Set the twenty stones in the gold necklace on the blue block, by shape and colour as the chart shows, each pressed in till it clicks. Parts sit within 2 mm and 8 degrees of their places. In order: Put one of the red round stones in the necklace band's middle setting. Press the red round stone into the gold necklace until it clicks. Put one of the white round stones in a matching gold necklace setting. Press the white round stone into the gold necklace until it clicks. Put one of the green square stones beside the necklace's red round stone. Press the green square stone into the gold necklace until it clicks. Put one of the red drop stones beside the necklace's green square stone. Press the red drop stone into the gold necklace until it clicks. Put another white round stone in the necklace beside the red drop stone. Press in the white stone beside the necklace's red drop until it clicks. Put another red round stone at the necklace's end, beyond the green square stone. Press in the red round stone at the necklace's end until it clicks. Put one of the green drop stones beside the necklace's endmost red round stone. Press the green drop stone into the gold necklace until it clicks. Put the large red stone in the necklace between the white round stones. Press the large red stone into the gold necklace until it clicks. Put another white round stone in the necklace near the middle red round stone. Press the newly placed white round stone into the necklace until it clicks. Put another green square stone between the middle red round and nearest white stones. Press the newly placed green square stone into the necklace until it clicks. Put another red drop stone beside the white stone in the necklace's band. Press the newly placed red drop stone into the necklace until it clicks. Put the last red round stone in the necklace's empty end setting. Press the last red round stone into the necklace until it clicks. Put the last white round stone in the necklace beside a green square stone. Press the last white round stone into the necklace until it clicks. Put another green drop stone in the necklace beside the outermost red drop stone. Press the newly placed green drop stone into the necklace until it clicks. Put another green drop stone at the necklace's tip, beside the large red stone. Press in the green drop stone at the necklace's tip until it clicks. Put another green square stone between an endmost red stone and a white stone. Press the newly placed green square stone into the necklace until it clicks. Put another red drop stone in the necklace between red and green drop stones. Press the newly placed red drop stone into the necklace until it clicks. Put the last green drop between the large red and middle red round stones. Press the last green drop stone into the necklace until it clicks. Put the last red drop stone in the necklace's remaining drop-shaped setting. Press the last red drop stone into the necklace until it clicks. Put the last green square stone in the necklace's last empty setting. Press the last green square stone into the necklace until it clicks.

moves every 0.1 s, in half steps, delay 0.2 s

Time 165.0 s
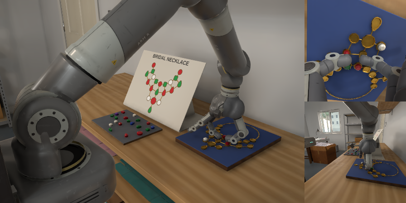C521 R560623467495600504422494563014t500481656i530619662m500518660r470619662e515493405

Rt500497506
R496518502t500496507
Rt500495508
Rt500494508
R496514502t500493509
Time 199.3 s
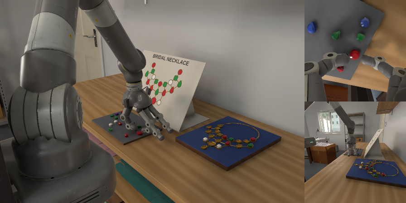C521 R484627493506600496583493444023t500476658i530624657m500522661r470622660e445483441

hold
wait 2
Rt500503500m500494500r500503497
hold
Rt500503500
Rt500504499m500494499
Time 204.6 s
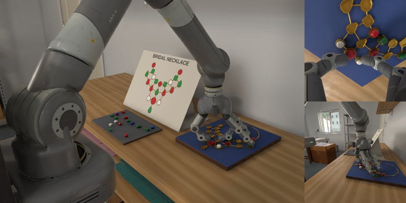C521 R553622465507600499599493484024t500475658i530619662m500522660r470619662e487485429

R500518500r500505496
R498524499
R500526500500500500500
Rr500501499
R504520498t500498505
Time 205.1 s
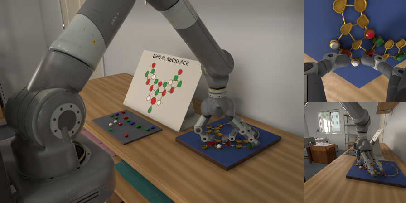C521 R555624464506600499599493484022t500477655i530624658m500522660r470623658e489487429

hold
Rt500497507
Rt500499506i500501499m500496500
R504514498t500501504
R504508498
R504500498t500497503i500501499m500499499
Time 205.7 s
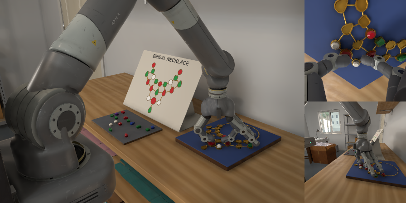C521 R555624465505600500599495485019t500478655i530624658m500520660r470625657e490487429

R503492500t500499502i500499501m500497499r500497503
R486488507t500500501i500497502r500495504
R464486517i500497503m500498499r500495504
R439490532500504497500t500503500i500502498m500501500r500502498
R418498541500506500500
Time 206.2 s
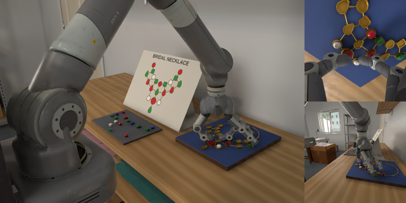C521 R553622465506600499599494484016t500477658i530621660m500516660r470621660e488485429

R400498549500510500500m500502501
R391496551500512500500i500502498
R385494554500512500500
R385494554499510502500
R387496556499508502500
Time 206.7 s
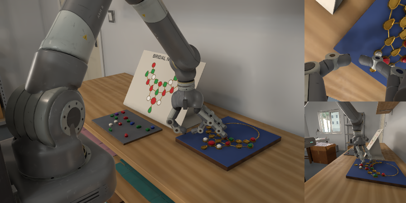C521 R528620478507600499597493476015t500480658i530624657m500518660r470624657e473481433

R388498557
R388500560500498500500
R393502561500494500500
R396506564499488502500
R398506568499484502500
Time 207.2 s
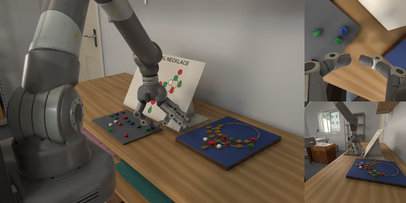C521 R496620494507600498596493473015t500480658i530625657m500518660r470624657e455480437

R396506572502482501500
R399506572502482501500
R409504567500484500500
R421502559500488500500
R438506545502492501500
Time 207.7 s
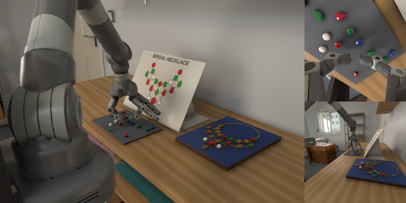C521 R468621513507600499599493487015t500480658i530625657m500518660r470624657e442485443

R458510530
R480508514502498501500
hold
hold
hold
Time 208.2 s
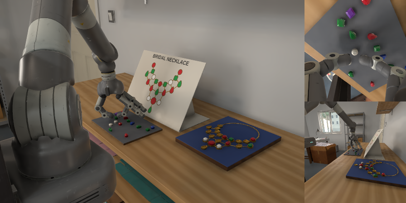C521 R456623522507600499599493493015t500480658i530625657m500518660r470624657e435491448

R502510501
R502518501
R501522498
R500518500
R500514500
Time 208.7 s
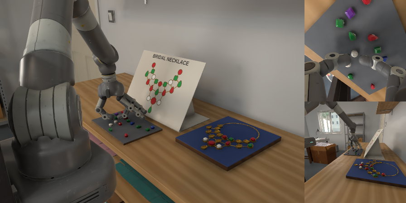C521 R456625522507600499599493493015t500480658i530625657m500518660r470624657e436492449

R500510500
hold
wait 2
Rt500505500m500495500
hold
Rm500495500
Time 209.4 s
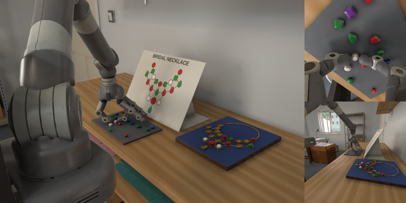C521 R456628522507600499599493493015t500480658i530625657m500518660r470624657e436494450

Rt500499500m500499499
Rt500500499i500497503m500497498r500497502
Ri500494505r500494505
R501498498t500502499i500493506r500493506
R500492500
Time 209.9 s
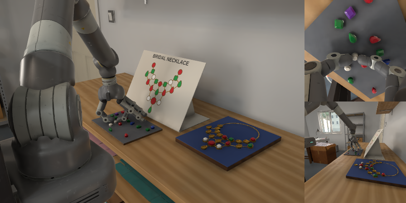C521 R456628522507600500599493493009t500482658i530625657m500515660r470624658e436494450

R500484500i500495504r500495504
R500476500i500496503
R510472495500506500500
R526474485500514500500
R547482472500522500500
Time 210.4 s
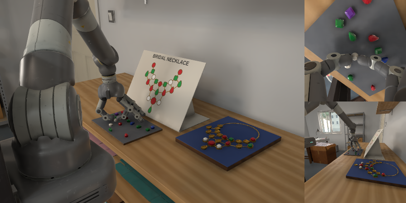C521 R456625522507600500599493493009t500482658i530616664m500514660r470616664e436492449

R569492459500530500500
R588498443500532500500
R600500433500528500500
R606498428498522499500
R606496428497516500500
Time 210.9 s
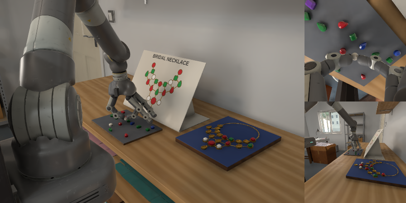C521 R471621513507600498595493471009t500482658i530615665m500514660r470615665e441487444

R607496431500510500500
R608494432500506500500
R611492434
R615494443498498499500
R617496450498496499500
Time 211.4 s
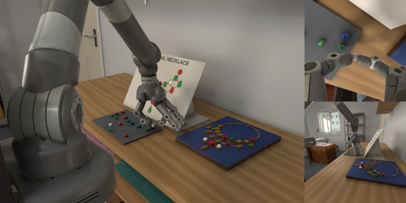C521 R498620495506600498591493458009t500482658i530615665m500514660r470615665e455482439

R622496459500494500500
R624498475500490500500
R625502489498486499500
R617506508500482497500
R603506525501476498500
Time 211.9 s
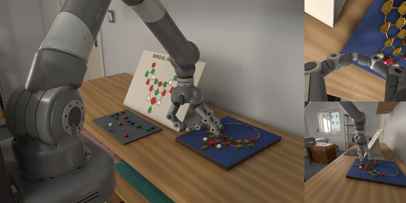C521 R534619481506600497593493463009t500482658i530615665m500514660r470615665e473484436

R579504533501476498500
R555504534501480498500
R529504525501486498500
R512500510
hold
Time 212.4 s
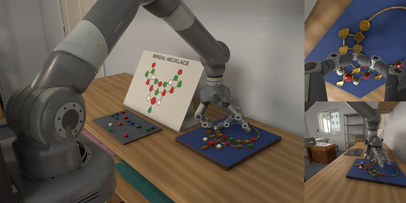C521 R559621487507600498598493482009t500482658i530615665m500514660r470615665e489496439

hold
hold
R499508502
R497514500
R498516499
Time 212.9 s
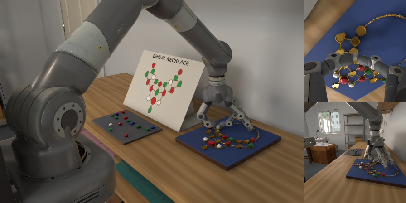C521 R561621488507600499598493484009t500482658i530615665m500514660r470615665e490497439

R500512500502498501500
R500510500
R501508498500500500500
hold
R500500500
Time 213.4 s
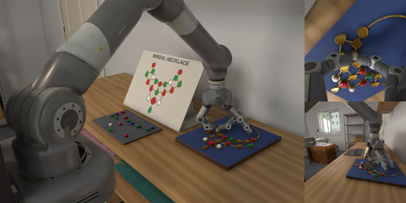C521 R560624488507600499599493485009t500482658i530615665m500514660r470615665e491498440

hold
hold
R500502500t500501499m500499500
Rt500499500m500499500
R500500500t500498500m500502500
R500498500t500497500m500503500
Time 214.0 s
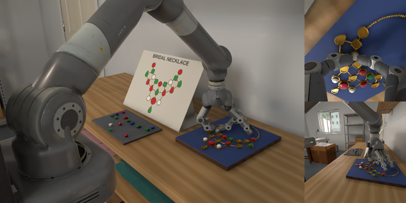C521 R560625488507600499599493485009t500482658i530615665m500514660r470615665e491498440

R501492498
R504488498t500499500i500504497r500504497
R515488497i500507495m500501500r500507495
R525490498i500508494m500501500r500508494
R524498497i500506495r500506495
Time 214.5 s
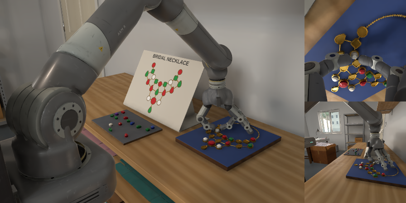C521 R561623488507600499599493485014t500480658i530615665m500517660r470615665e491498440

R515504497i500503497r500503497
R506512500
R500518500i500503497r500503497
R497522500r500505496
R498524499t500498503
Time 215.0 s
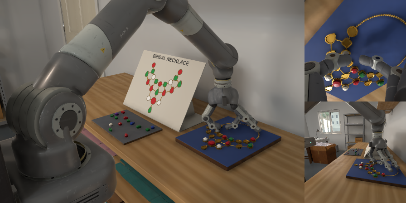C521 R565623488507600499599493485014t500480657i530621660m500518660r470621660e494500439

R500522500r500503497
Rt500496506i500504496
hold
Rt500495507
R503518500t500494508
R503514500t500494509
R503508500t500493509
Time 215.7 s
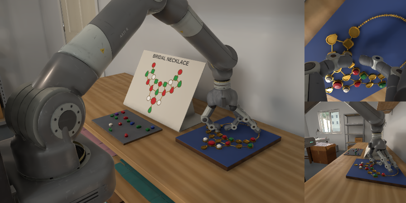C521 R564624488506600500599494485012t500482654i530622659m500518660r470625657e494500439

R500502500
R496496499
R482492490t500494505
R464490480
R442488472t500497501
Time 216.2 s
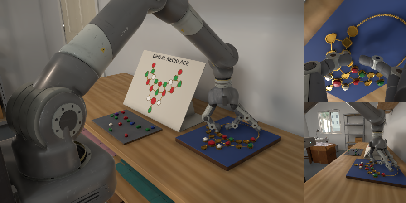C521 R565622487506600500599494485015t500480660i530622659m500518660r470625657e494499439

R422486468500502500500t500502497
R403484475500506500500t500504495
R388484489497508500500
R382486509497514500500
R386490529499520502500
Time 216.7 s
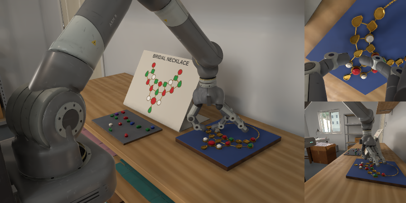C521 R547619481507600500598493483018t500477661i530622659m500518660r470625657e483487434

R390496546499524502500t500501499
R395500558499526502500
R398504568499528502500
R403508570500528500500
R405510571500526500500
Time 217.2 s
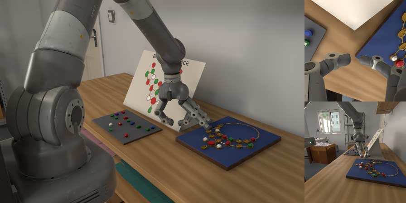C521 R516617489507600498593493464015t500479658i530622659m500518660r470625657e463481436

R405512571500524500500
R403512570500516500500
R402510569500508500500
R402508569502498501500
R402506569502486501500
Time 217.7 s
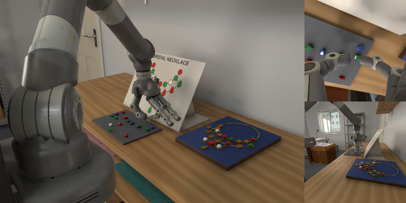C521 R490620509506600496582492443015t500480658i530622659m500518660r470625657e447488446

R402504569502474501500
R405504569500466500500
R416502565500460500500
R428502560502458501500
R448504545502466501500
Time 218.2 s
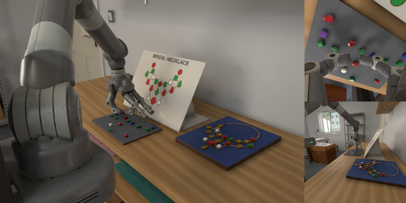C521 R463621528507600497590492457015t500480658i530622659m500518660r470625657e436496452

R466510531502476501500
R481508516502488501500
hold
R500498500
hold
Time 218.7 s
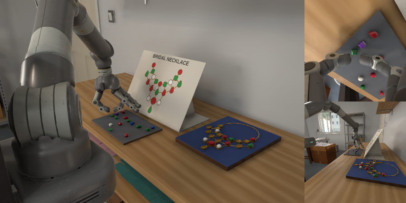C521 R450623539507600499598493483015t500480658i530622659m500518660r470625657e433503456

R500502500
R501508498
R503518500
R502522501
R500520500
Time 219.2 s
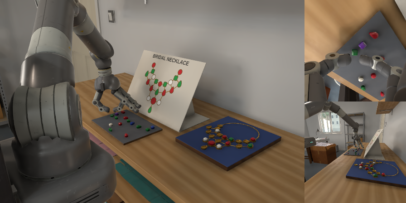C521 R450623539507600499598493483015t500480658i530622659m500518660r470625657e433503456

R500512500
R500508500
R500504500
hold
hold
